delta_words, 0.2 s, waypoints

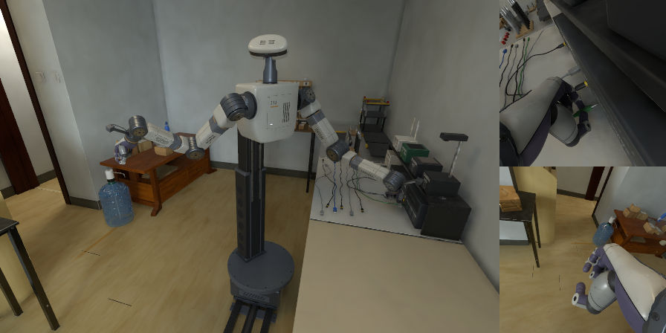R -604 432 1068, -24 94 -23, -69 0 73, 11, tips 17 28 106, 17 66 108, 7 43 74, -10 40 66, -21 39 59. L 772 694 1118, 28 95 -11, -35 0 -94, 0, tips 18 -37 106, 19 -55 109, 7 -46 62, -10 -44 55, -23 -42 50. Base. Camera 719, 0 39 92, 100 1 0

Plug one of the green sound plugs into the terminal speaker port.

R right 0 tipaway 0 open 1t500500500i500500500m500500500r500500500l500500500 L right 4 near 1 tipaway 0 open 1t502483489i504516489m500500500r500500500l500500500 B500500500
